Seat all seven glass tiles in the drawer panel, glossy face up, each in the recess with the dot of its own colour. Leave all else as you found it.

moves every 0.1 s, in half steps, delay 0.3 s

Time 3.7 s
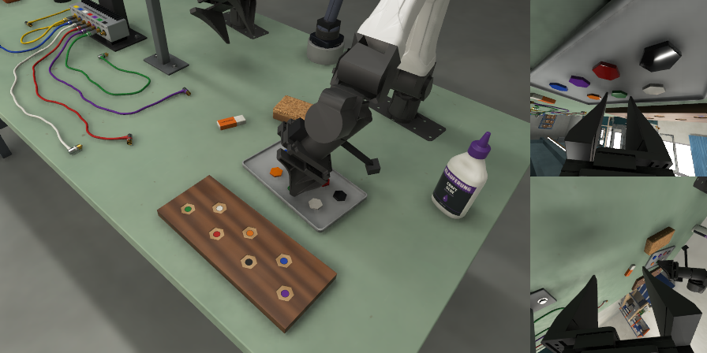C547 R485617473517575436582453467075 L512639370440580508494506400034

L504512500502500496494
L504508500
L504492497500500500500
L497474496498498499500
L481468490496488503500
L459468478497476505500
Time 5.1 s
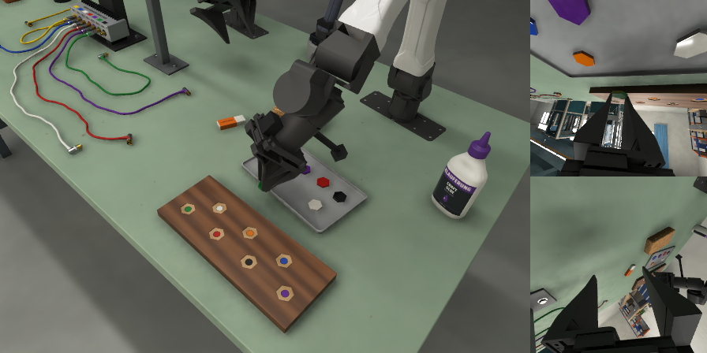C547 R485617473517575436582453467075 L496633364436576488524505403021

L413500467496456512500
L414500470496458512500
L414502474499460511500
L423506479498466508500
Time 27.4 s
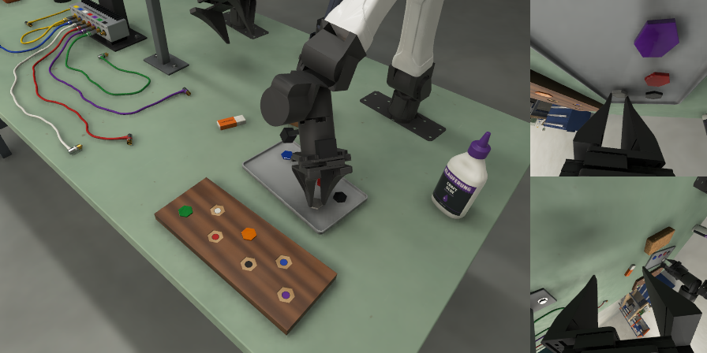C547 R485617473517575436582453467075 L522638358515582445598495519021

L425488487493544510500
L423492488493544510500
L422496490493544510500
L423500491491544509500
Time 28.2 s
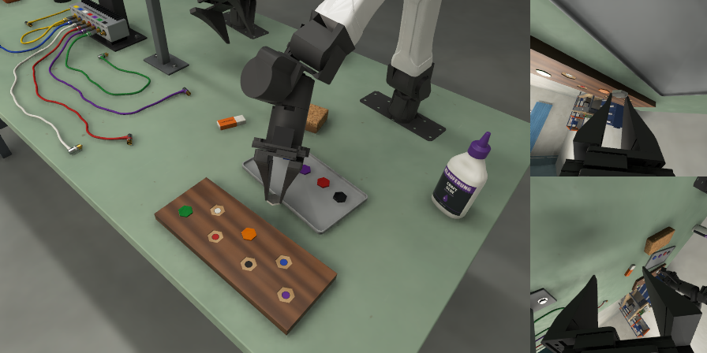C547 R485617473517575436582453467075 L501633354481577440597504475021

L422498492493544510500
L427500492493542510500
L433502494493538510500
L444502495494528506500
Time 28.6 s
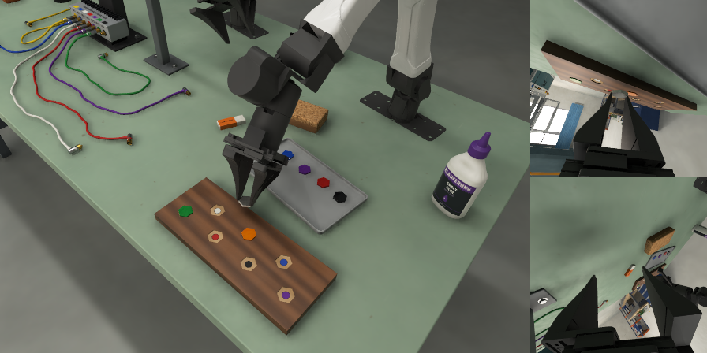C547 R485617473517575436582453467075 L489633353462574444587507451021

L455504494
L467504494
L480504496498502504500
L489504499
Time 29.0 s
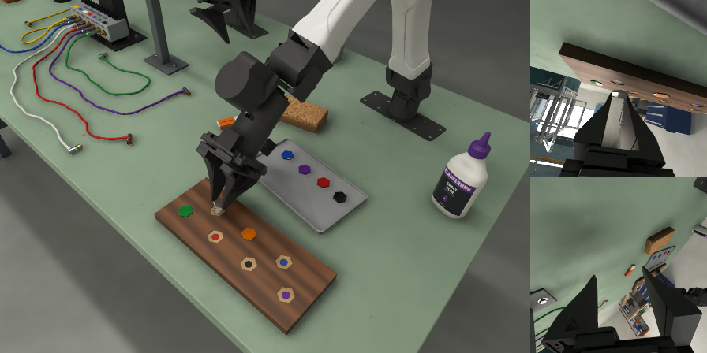C547 R485617473517575436582453467075 L478634352447570451574509433021

L491500500
L495504502
hold
hold
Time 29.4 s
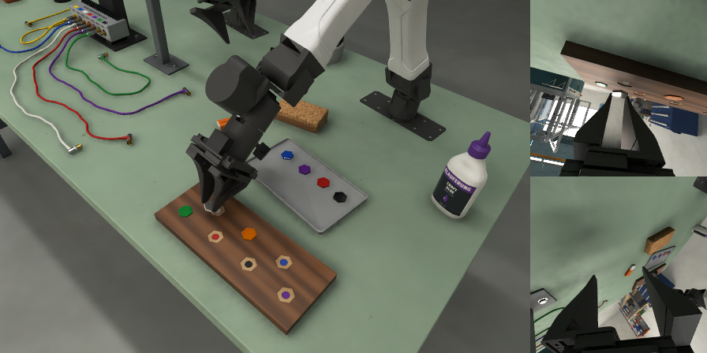C547 R485617473517575436582453467075 L475634352446569452572509431021

L502510505497502501500
L507516508495502502500
L514526508
L516528504501500498500
L511522506502500496500
L514526508503500495500
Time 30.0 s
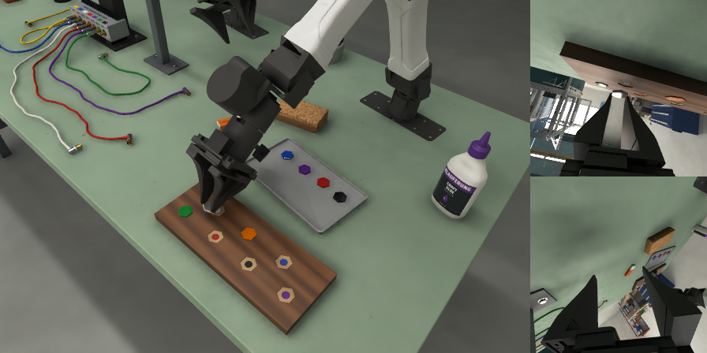C547 R485617473517575436582453467075 L475635352445568451572508431021

L522522501503498495500
L528518499502498492500
L531522501502496488500
L531526505503496481500
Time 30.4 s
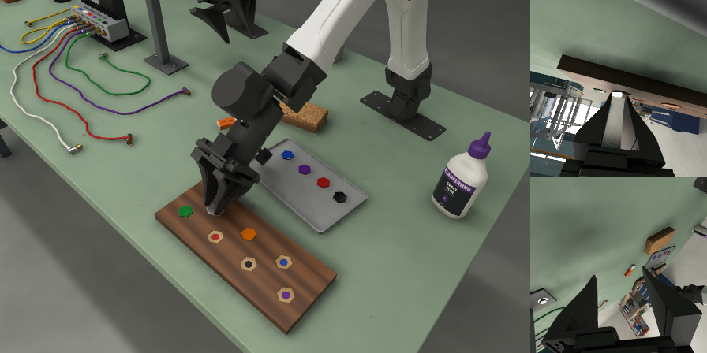C547 R485617473517575436582453467075 L476638352445567450572508431021

L533530515507498474500
L534532521510500469500
L529532522513502468500
L524532522511502472500
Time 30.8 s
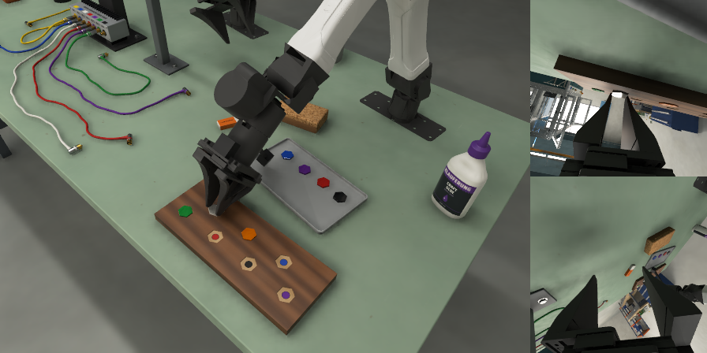C547 R485617473517575436582453467075 L477638352446567449572507431021

L519528519
L516524517
hold
L514524517
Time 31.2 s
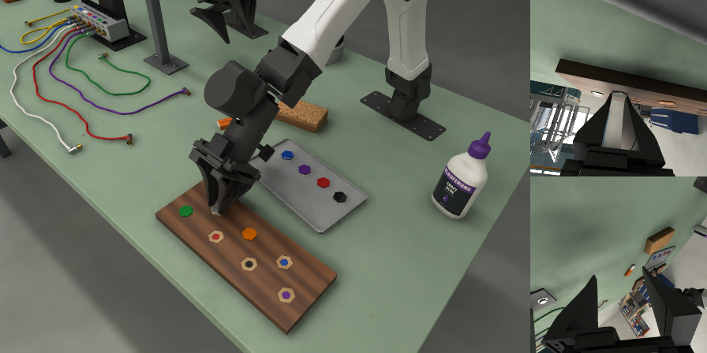C547 R485617473517575436582453467075 L478638353452573452572501431021

hold
hold
L514524517506502492512
hold
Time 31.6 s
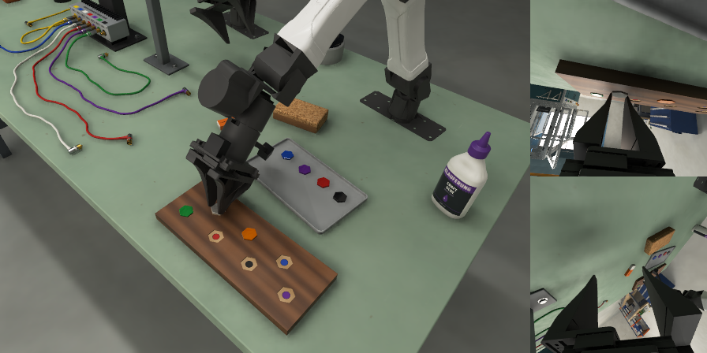C547 R485617473517575436582453467075 L478638353455575452572499431021

hold
hold
L509510514504502493500
L500482509501502498500
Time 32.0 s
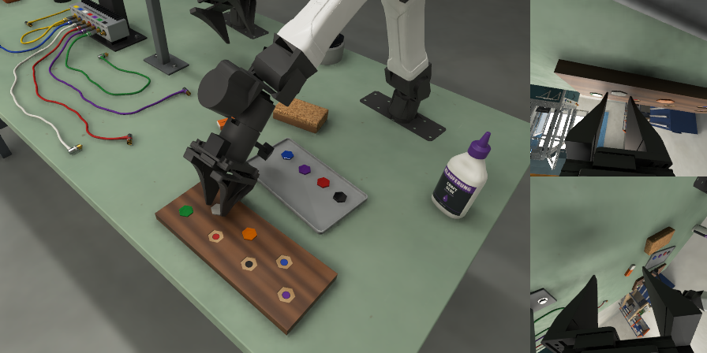C547 R485617473517575436582453467075 L478638353455575452572499431033

L507468513503496499500
L527466521504484497500
L550470534506472497500
L570478542506462497500
L583488549509456496500
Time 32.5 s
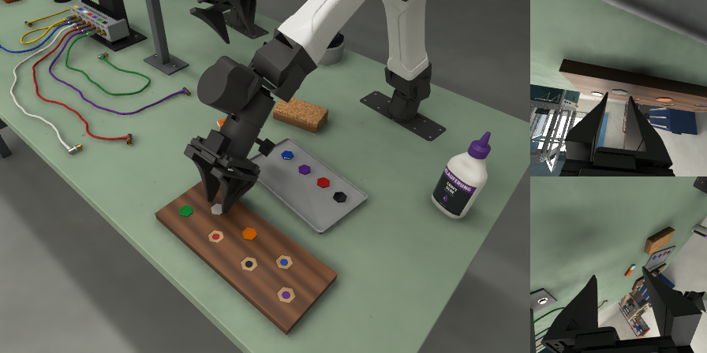C547 R485617473517575436582453467075 L479636354456576452573499432033

L591496554511454492500
L594500557512454491500
L590502560509454491500
L590502560509454491500
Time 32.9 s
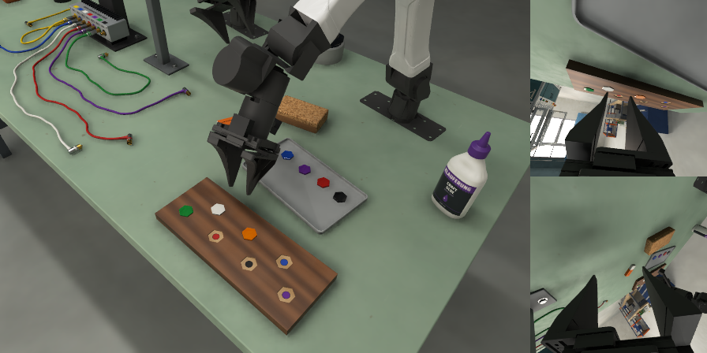C547 R485617473517575436582453467075 L490632361469579447586500450033

L590504557511456492500
L588508552511458492500
L578510549508462493500
L564512541505470496500
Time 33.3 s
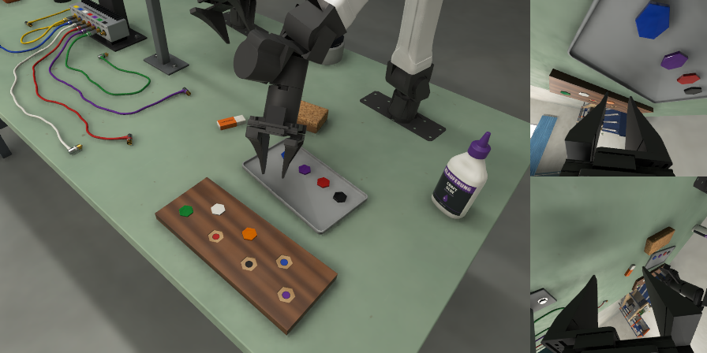C547 R485617473517575436582453467075 L505633371488583446597498475033

L544512528503482499500
L525510518
hold
hold
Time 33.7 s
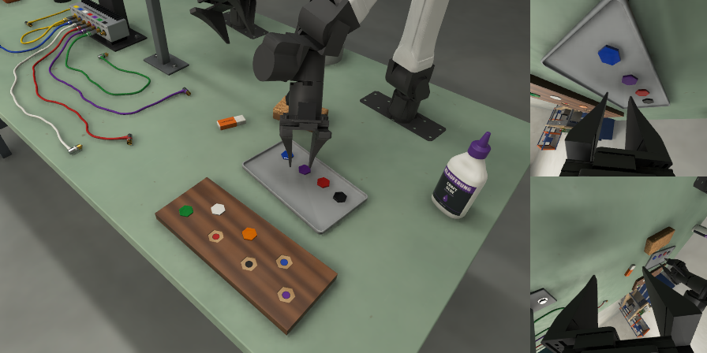C547 R485617473517575436582453467075 L518635378501586449600496495033

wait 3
L504516502
L505530503501500498500
L503532504
L501524503501500498500
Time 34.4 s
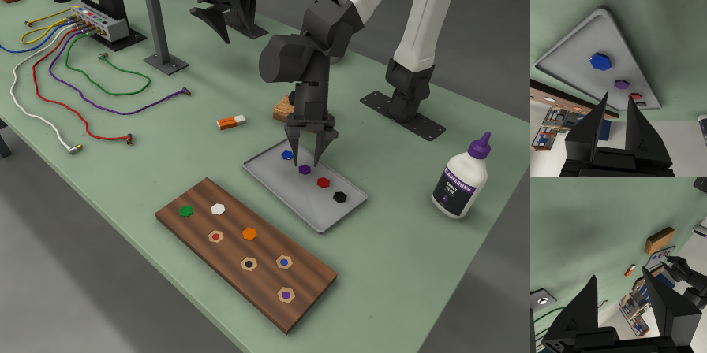C547 R485617473517575436582453467075 L519636380502586450600496497033

hold
L501508503
hold
hold
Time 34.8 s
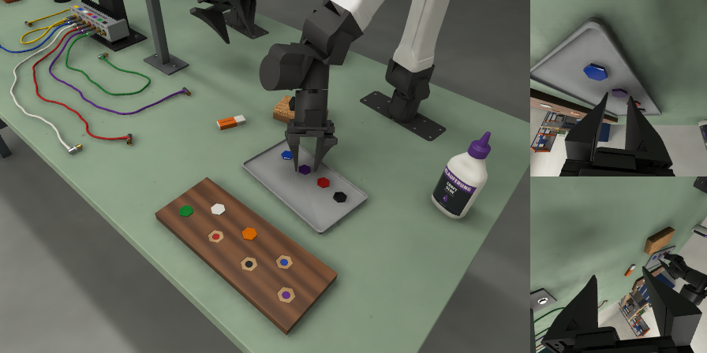C547 R485617473517575436582453467075 L520640380503587450600495497033

L502508501501500498484
hold
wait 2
L501498503501500498494
L499480502500500500500
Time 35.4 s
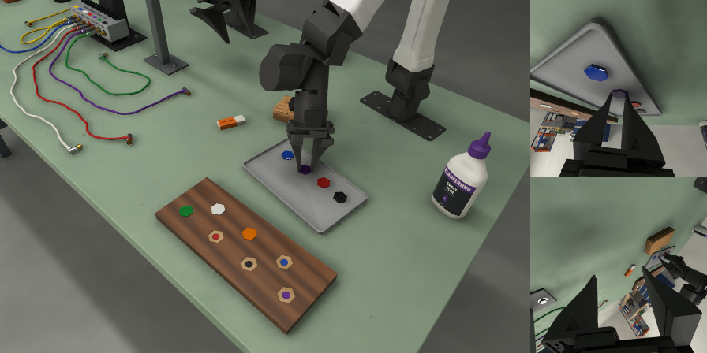C547 R485617473517575436582453467075 L520640380502587450600496497022

L493470483499504502500
L484466453495514504500
L476470421493526505500
L476476396489532503500
L475484382488538505500
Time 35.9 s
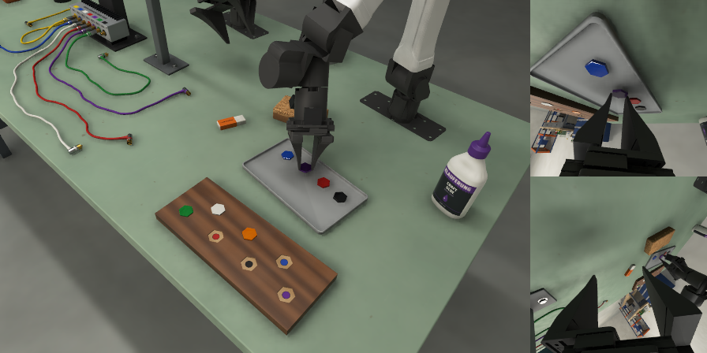C547 R485617473517575436582453467075 L520638379502587450600495496021

L472490378486540504500
L470492375486540504500
L469492372486540504500
L470494370486540504500
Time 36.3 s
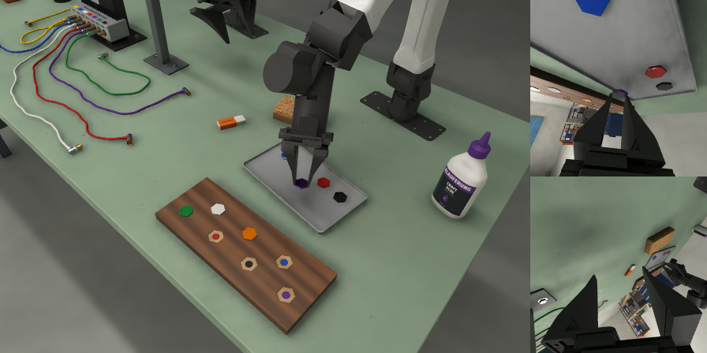C547 R485617473517575436582453467075 L516634362490584446597497477021

L472498371486538504500
L473500372486538504500
L473500372486538504500
L476502380488536505500
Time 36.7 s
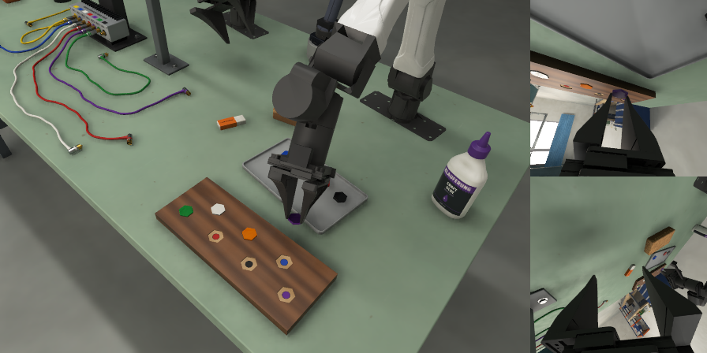C547 R485617473517575436582453467075 L510632341475579444589496455021

L478506393491532504500
L482510415494522503500
L488512441
L495512468
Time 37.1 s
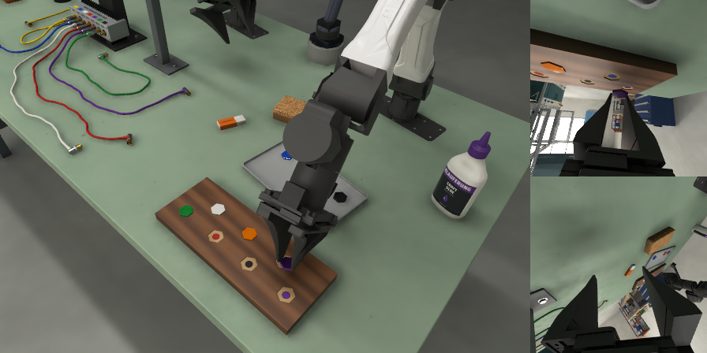C547 R485617473517575436582453467075 L506633321461575446577494437021

L498508483500502500500
L499506493
hold
hold
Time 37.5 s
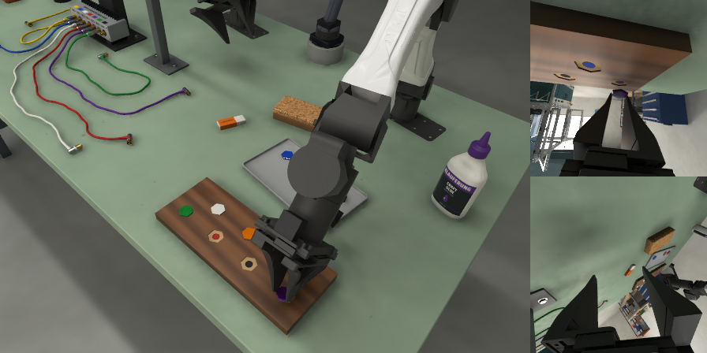C547 R485617473517575436582453467075 L504634312456573447573494432021

hold
L500510504497500501500
L501518510496500500500
L510532515499500497500
L510534519505502496500
L502522522505502498500
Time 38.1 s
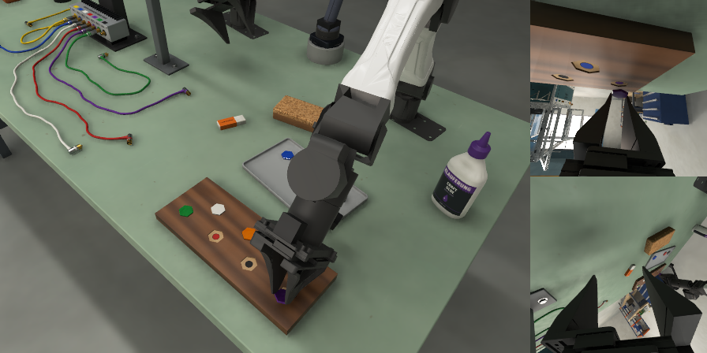C547 R485617473517575436582453467075 L504635312456572447572493431021

L496516529509504500500
L499520531514504499500
L505526532520502497500
L513528534528500495500
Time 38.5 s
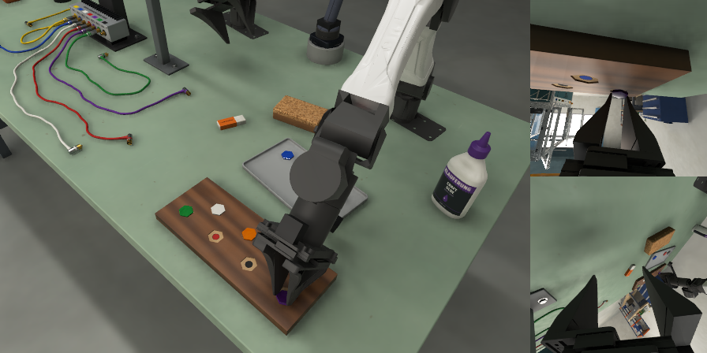C547 R485617473517575436582453467075 L504637313455571446572493431021

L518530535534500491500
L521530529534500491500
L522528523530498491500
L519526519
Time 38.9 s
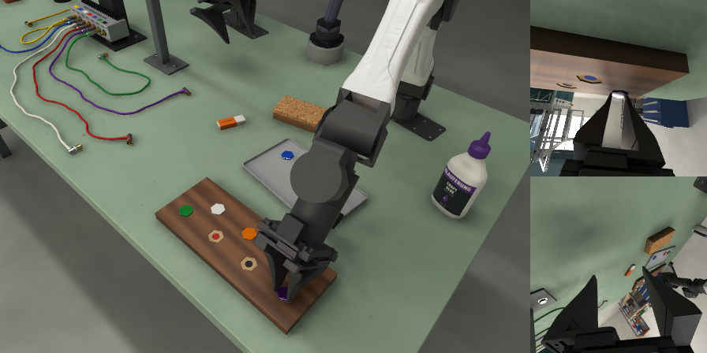C547 R485617473517575436582453467075 L505637314456574450572497431021

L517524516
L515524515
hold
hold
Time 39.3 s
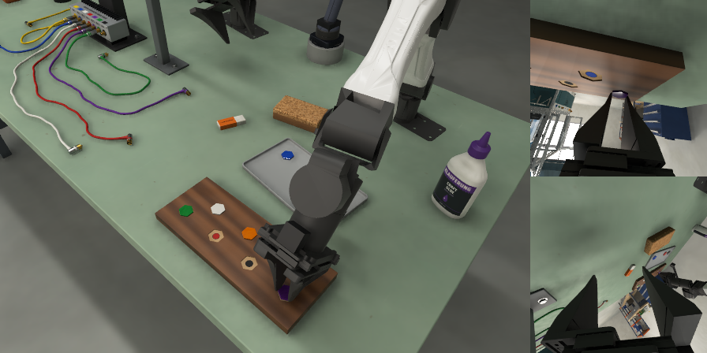C547 R485617473517575436582453467075 L506637314457579457572502431021

L516524513510498494512
hold
hold
hold
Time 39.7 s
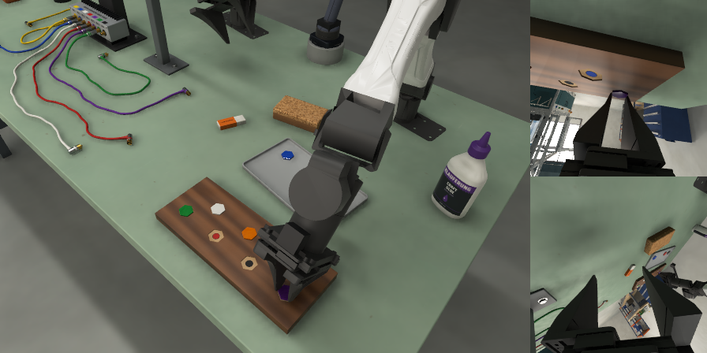C547 R485617473517575436582453467075 L506637314457580458572502431021

L511508508506498497500
L507480499501500498500
L513466509500506500500
L524466531500516500500
L537470558501528498500
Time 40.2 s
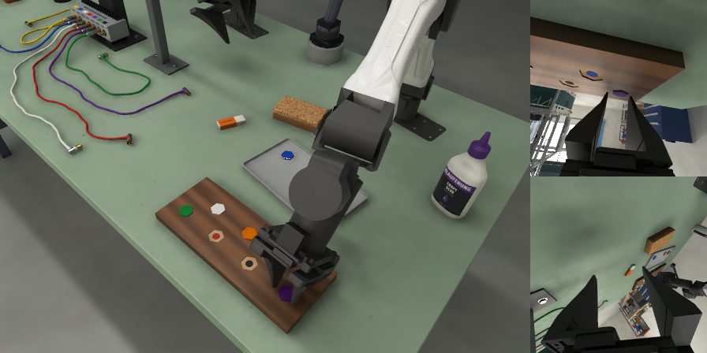C547 R485617473517575436582453467075 L505637314457580458572503431033

L547478586504538497500
L551484600505542496500
L552490605505544496500
L551498607506546494500
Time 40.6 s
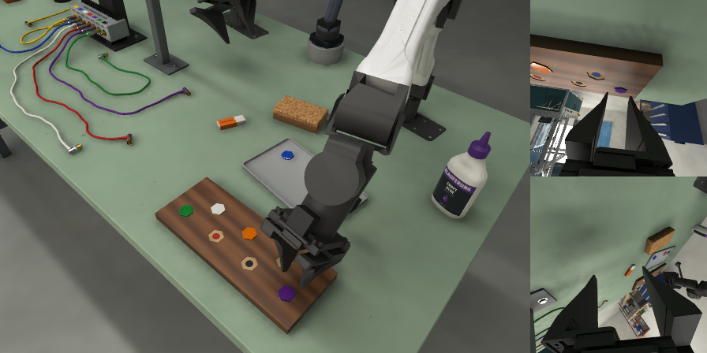C547 R485617473517575436582453467075 L510633320454581463564502424033

L550504609507546495500
L552506610506546497500
L553506613506546497500
L551508607505542496500
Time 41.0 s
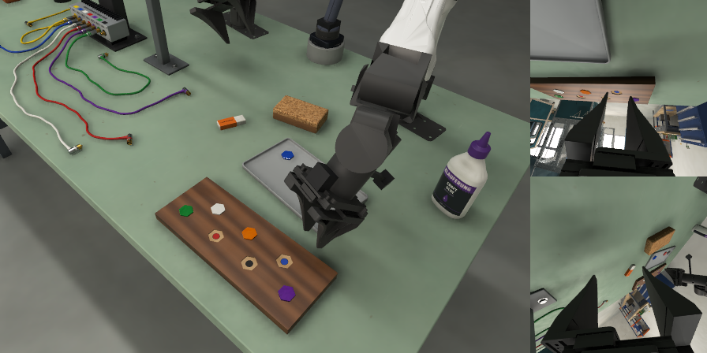C547 R485617473517575436582453467075 L518631338448583478542503409033

L547512598504538497500
L540514578503528499500
L528514554
L517510532500506500500
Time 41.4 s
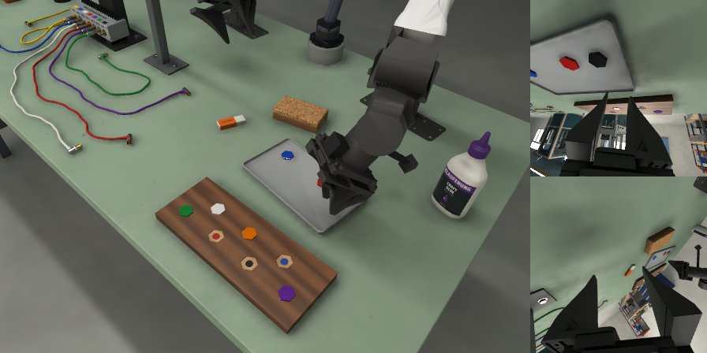C547 R485617473517575436582453467075 L526633356447584495517505402033

L509506516500502500500
hold
L504500502
hold
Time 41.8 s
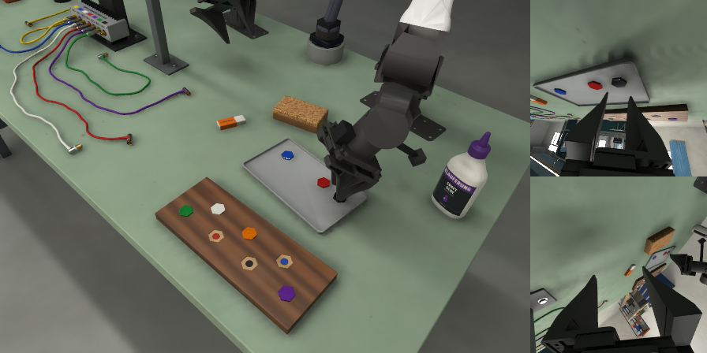C547 R485617473517575436582453467075 L531635364447585500508506400033

L502500501
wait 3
L504512502500500500500
L505526503501500498500
L505530503
L504526500
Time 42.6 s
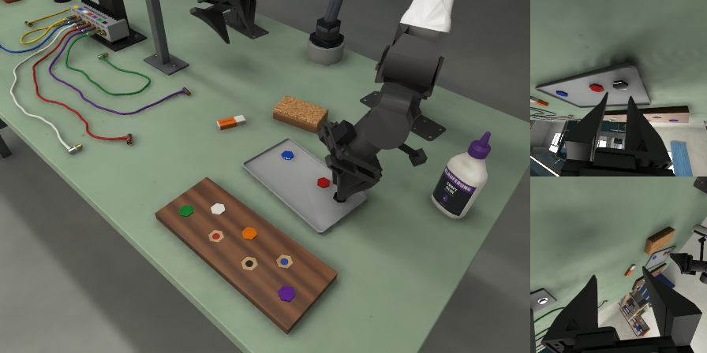C547 R485617473517575436582453467075 L531635365447585501508506400033

L502516501501500498500
hold
L503508499
hold
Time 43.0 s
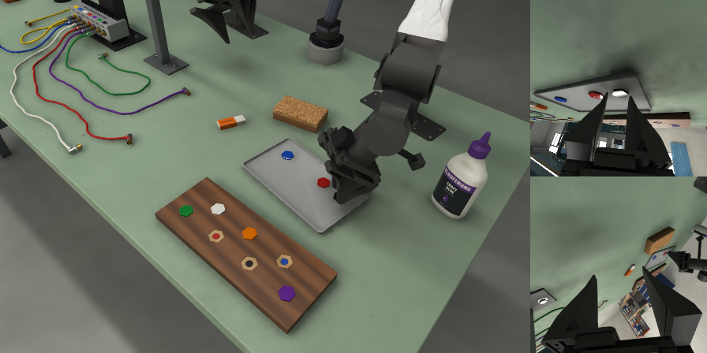C547 R485617473517575436582453467075 L532639365447585501508506400033

hold
L503508499501500498484
hold
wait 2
L501498503501500498494
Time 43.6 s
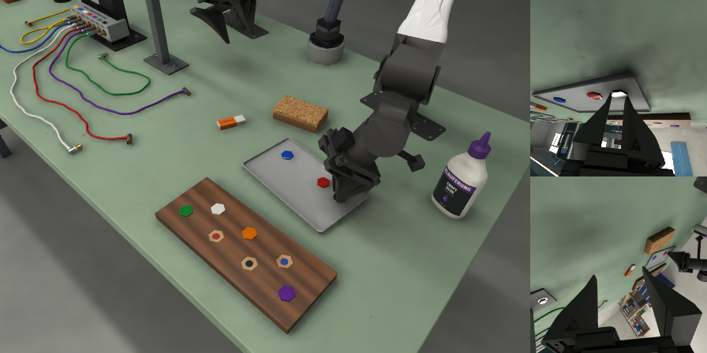C547 R485617473517575436582453467075 L532639365447585501508506400022

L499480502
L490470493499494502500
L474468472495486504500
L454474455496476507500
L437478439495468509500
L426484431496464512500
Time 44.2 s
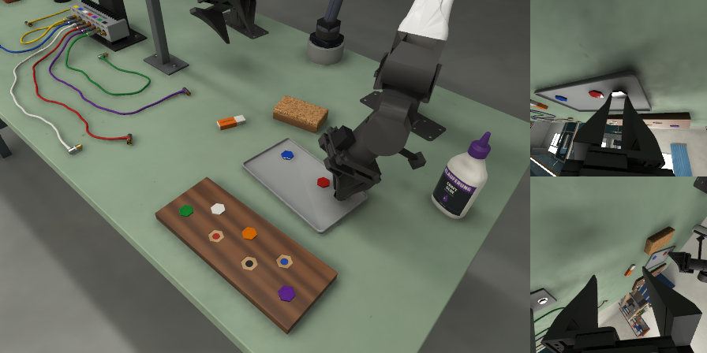C547 R485617473517575436582453467075 L531637365447585501508507401021

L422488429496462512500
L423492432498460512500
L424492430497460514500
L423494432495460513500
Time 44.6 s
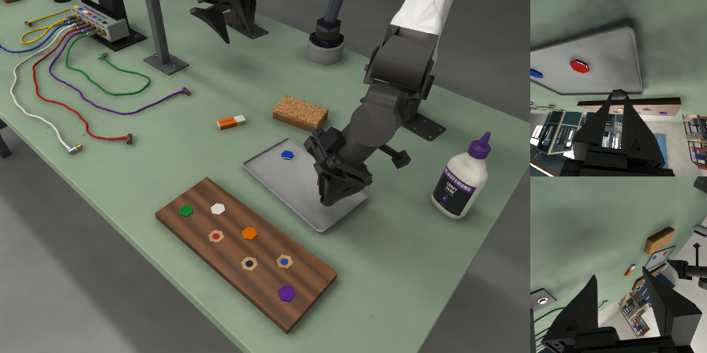C547 R485617473517575436582453467075 L521633355444582489527505404021

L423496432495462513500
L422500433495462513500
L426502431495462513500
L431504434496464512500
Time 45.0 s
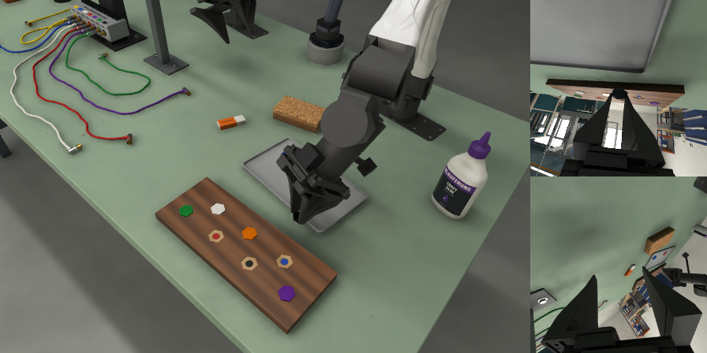C547 R485617473517575436582453467075 L510632345442578476546506411021

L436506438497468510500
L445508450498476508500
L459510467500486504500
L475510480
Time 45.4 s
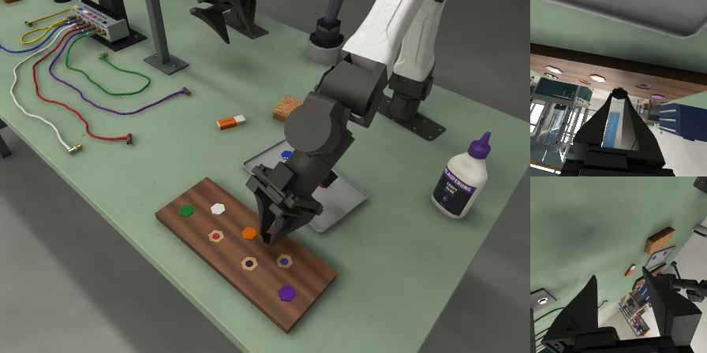C547 R485617473517575436582453467075 L498632334444573461564508424021

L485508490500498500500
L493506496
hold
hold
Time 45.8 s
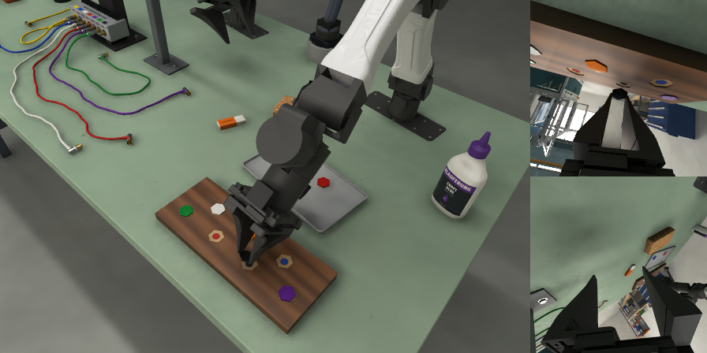C547 R485617473517575436582453467075 L490634327446571455571510431021

hold
L497502501505502496500
L499500502508502489500
L496500503516504483500
L496498500519502481500
L496500500517502482500
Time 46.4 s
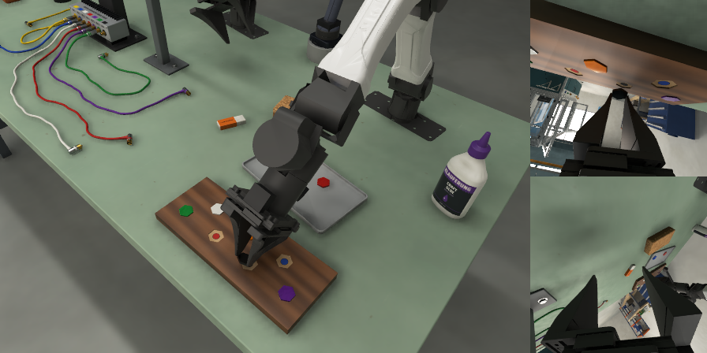C547 R485617473517575436582453467075 L490634326447572455572510431021

L496500503512502486500
hold
L499502502
hold
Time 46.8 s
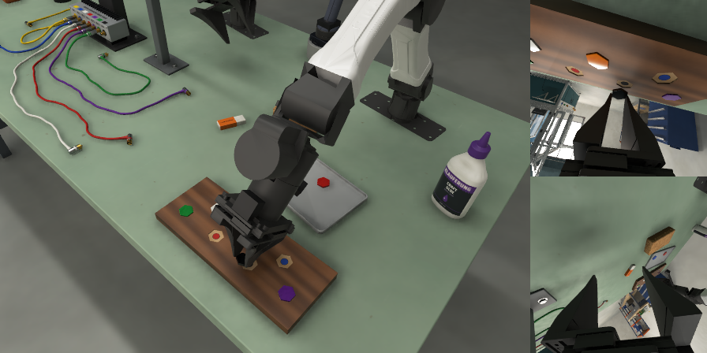C547 R485617473517575436582453467075 L489634326454581463572510431021

L500504500
hold
L497504501501502498500
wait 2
L507516499503500499500
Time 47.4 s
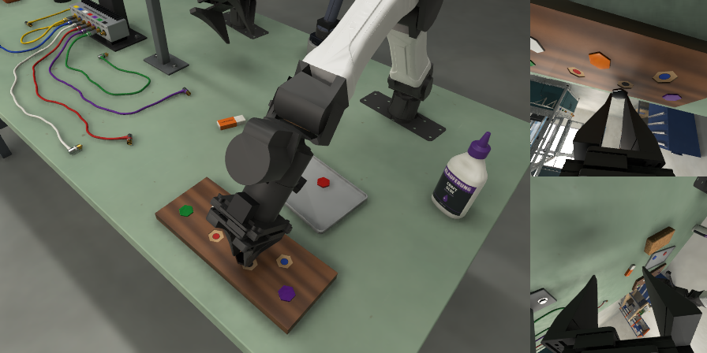C547 R485617473517575436582453467075 L490634327456583466572510431021

L514526499504500500500
L514528503
L514522503504500497500
L515514497502498496500
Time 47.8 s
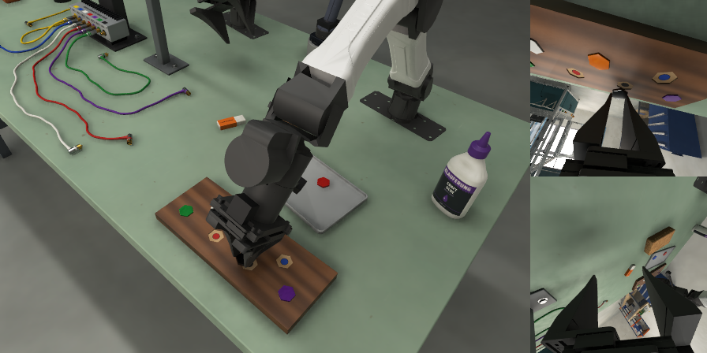C547 R485617473517575436582453467075 L490635327456583466572510431021

L520512493500496496500
L524514493501496489500
L527520501502498483500
L527522510507500474500
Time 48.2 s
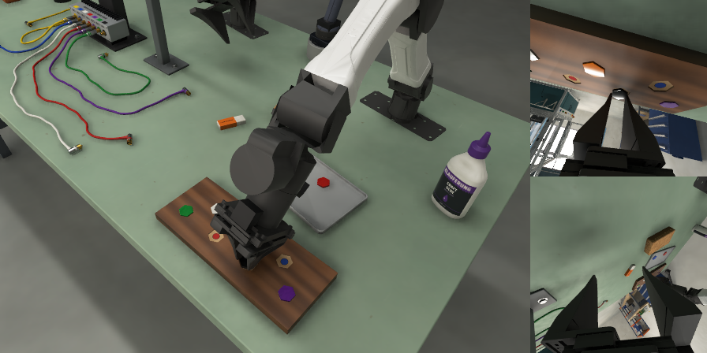C547 R485617473517575436582453467075 L491637327456584467572511431021

L526524519513500468500
L524524522515500467500
L521524525515500472500
L516522520
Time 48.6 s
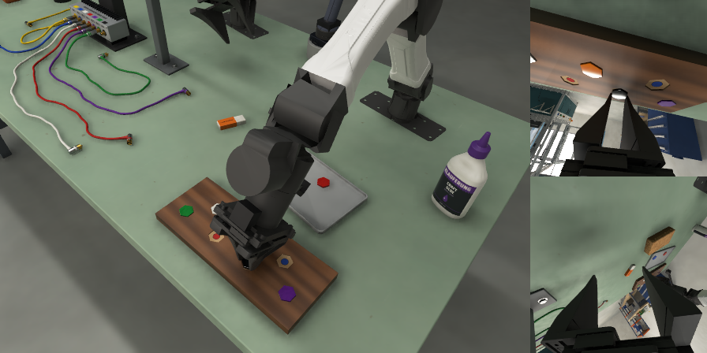C547 R485617473517575436582453467075 L492637327461586468572507431021

L513522518
L514520517508502489500
hold
hold
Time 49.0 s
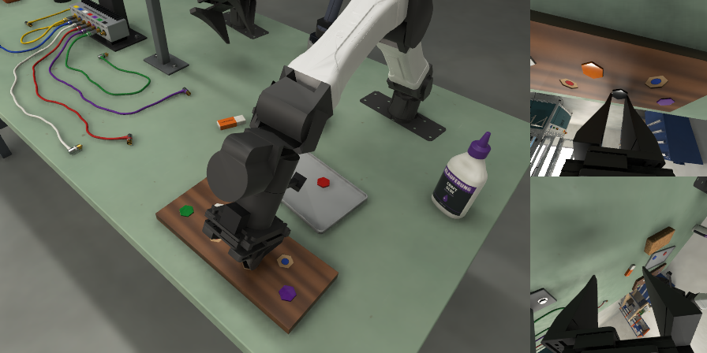C547 R485617473517575436582453467075 L492637327469591471573502431021

L513522518507500490512
hold
hold
hold
L512518516
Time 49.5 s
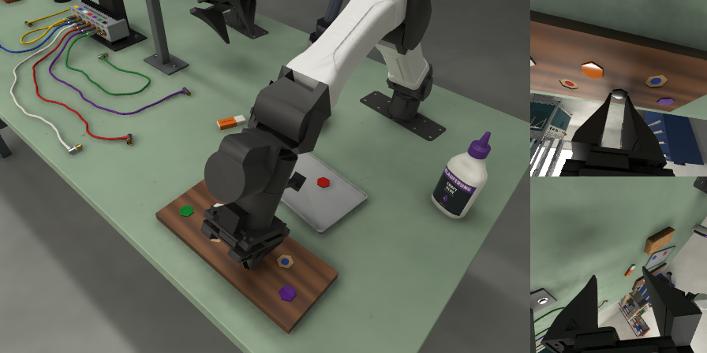C547 R485617473517575436582453467075 L492637327470591470572501431033

L506494510505502496500
L500470504500500500500
L501466510496496503500
L509472521495490504500
L521478532496486503500
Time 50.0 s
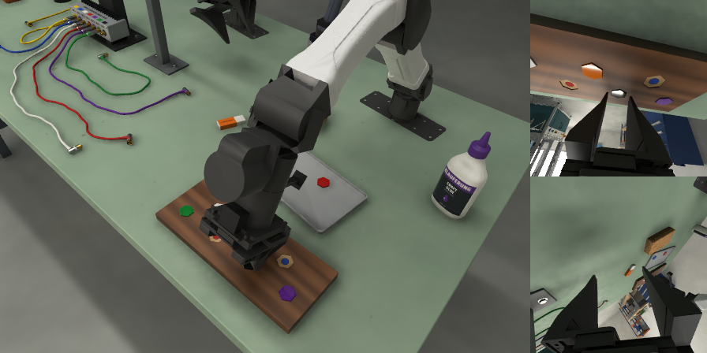C547 R485617473517575436582453467075 L493636328471591471573501431033

L530482541495482502500
L543486555495476502500
L559492572496472500500
L569496583496466500500
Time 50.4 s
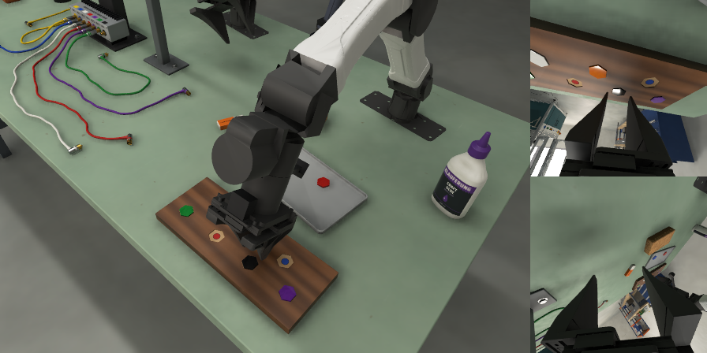C547 R485617473517575436582453467075 L495633332472591468576501436033

L573500587496464500500
L575502588494464499500
L574504590495464497500
L573506592494464499500
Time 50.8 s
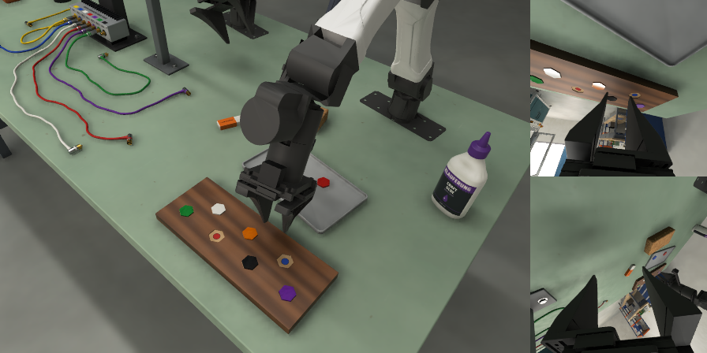C547 R485617473517575436582453467075 L506632345478589460588500452033

L573508592496464500500
L568512584496468500500
L557516571496474498500
L541516554498484499500
